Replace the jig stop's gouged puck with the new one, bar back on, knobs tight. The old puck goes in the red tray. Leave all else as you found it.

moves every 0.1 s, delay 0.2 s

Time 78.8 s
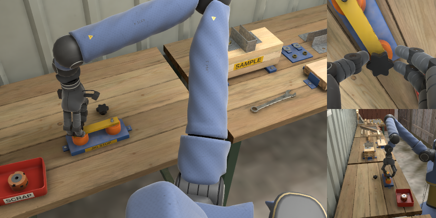C545 R429731460500600499487499401045t500466677i515533678m485534679e535622486

R511499477500496500500m500501500
R510499474500494500500
R501499475500494500500t500503499
R488499479500495500500t500504499
R480499484499495500500t500504499
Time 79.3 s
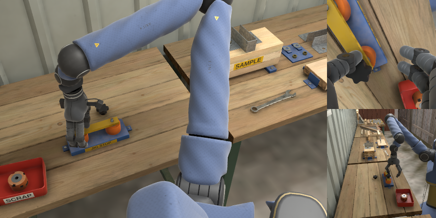C545 R432731450500600500493500400063t500455677i515541678m485541678e535620484

R473499493499494501500t500502500
R473499503499493500500
R478499513499493500500t500496501
R485499519500494501500t500494502
R496499522500494501500t500493502
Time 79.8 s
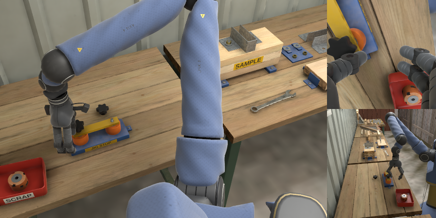C545 R422731445501600500502500400054t500463675i515541678m485541678e524615480

R506499523500494501500t500493501
R518499520500495500500t500493501
R527499516500495500500
R532499507500495500500
R533499498501495500500
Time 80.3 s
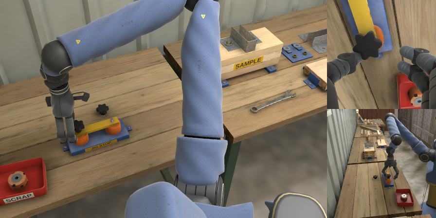C545 R422731456500600499513499401064t500454677i515541678m485541678e526617482

R527498488501496500500t500504499
R520499482500495499500t500505499
R509499477500495499500t500506499
R499499476500495499500t500506499
R488499479500494500500t500506499
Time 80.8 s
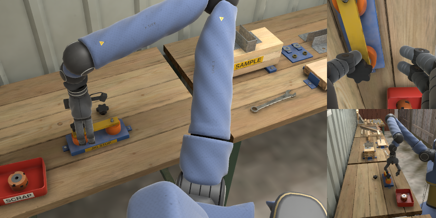C545 R436732453500600500522500403064t500454677i515541678m485541678e539621484

R479498483500494500500t500505499
R474499492499494500500
R473500501499494500500t500497501
R478499511499494501500t500496501
R486499518500494501500t500494502
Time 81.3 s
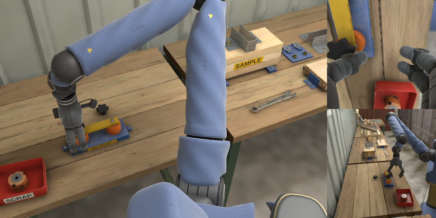C545 R427731445501600500531500405054t500464675i515541678m485541678e530615480

R497498523500494501500t500494501
R507499524500494500500t500493501
R519499523500495500500t500494501
R527499518500496500500t500497501
R531499509501496500500t500501500
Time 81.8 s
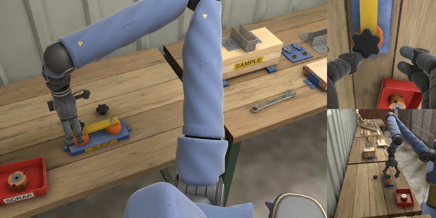C545 R423732455500600499542499409062t500456677i515541678m485541678e527616481

R531499500501495500500t500504500
R526499490501495500500t500505499
R519499483500495499500t500506499
R508499478500495499500t500506499
R498499476500495499500t500506499
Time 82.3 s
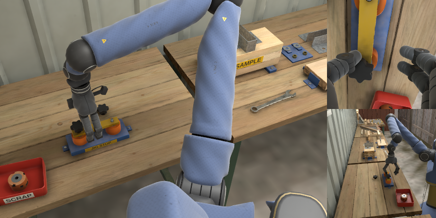C545 R437732457499600500550500413064t500454677i515541678m485541678e542621484

R487498477500494500500t500505499
R479499481500493500500
R475499490499494500500
R475499500499494500500t500496501
R480499510499494501500t500495501
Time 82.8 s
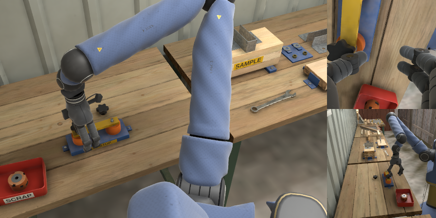C545 R433732446500600501558500418054t500463675i515541678m485541678e536616481

R487499518500494501500t500494502
R497499524500495501500t500493502
R507499527500495500500t500492501
R518499527500495500500
R525500521500496500500
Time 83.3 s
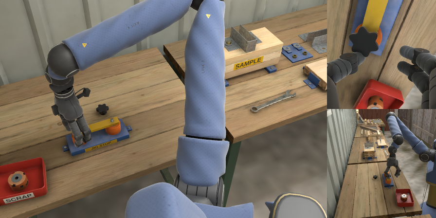C545 R425732453500600500566500425060t500457677i515541678m485541678e530615480

R529499511501496500500t500503500
R528499501501495500500t500505500
R524498491501495500500t500506500
R518499483501495499500t500506499
R508499477500495499500t500506499
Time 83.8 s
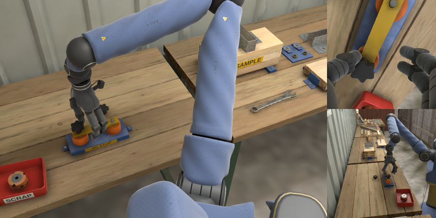C545 R436732461499600499572500431065t500453677i515541678m485541678e543620483

R498499474500494499500t500505499
R487499475500494500500
R480499480500494500500
R476499490499494500500t500496501
R476499500499494500500t500495501
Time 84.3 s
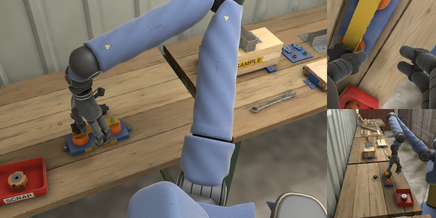C545 R438732450500600501579501439055t500463676i515541678m485541678e543618481

R480499510499494500500t500494501
R486499519500494501500t500494501
R495499526500495501500t500493501
R504499529500496500500t500493501
R506499520500498500500
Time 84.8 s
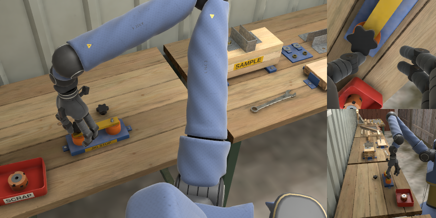C545 R428732453500600500586500448059t500459677i515541678m485541678e532615480

R504499507t500502500
Rt500504500
Rt500505499
Rt500500499i500496500m500495500
R499499501i500488500m500487500
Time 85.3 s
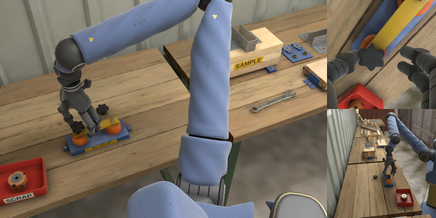C545 R429732460500600499587500451065t500453677i515541678m485541678e535617481

R496498502i500488500
R495498502i500488500m500487500
R495499502t500504500i500499500m500498499
R496499502t500512499i500496498m500495498
Rt500507500i500496500m500497500
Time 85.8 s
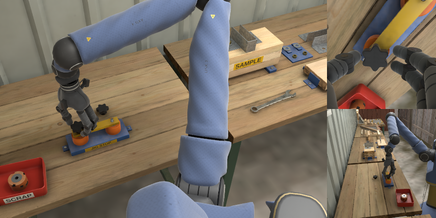C545 R428732461500600499587500451051t500453676i515527678m485526679e534616481

Rt500512500
R500499499501503500500t500511501i500497501m500501501
R499499498501520500500t500511500i500501500m500502500
R499499498500539500500t500504499i500495499m500493498
R500500498500548500500t500510496i500487496m500485495
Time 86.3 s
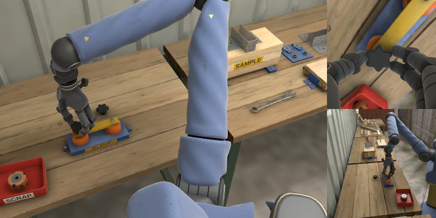C545 R426732462500600500585500447037t500466677i515525678m485527679e532616481

R500499498500550500500t500517493i500481493m500479493
R500499498500550500500i500482494m500481494
R499499499500550500500t500519494i500482494m500481494
R499499499500549500500
R499498499500548500500
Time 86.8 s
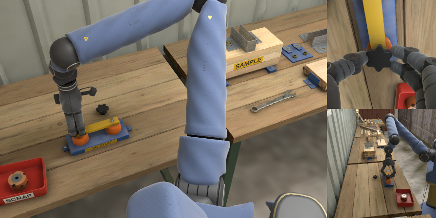C545 R426733461500600500516500401034t500467676i515524678m485524678e532620484

R500498500500545500500
R500499500501542500500
R500499500501538499500
R501499500500535500500e499497497
R501499500500531500500e501491493
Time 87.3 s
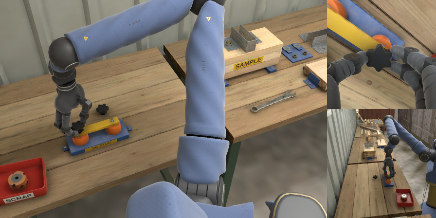C545 R425733461500600500440500420034t500467676i515524678m485524678e531623487

R501498500500527500500
R501499500500519500500
hold
hold
R501498499500500500500
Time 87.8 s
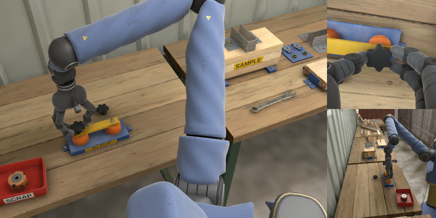C545 R424733461500600499413499452034t500467676i515524678m485525678e531621485

hold
hold
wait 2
R501498499500500500500
hold
hold
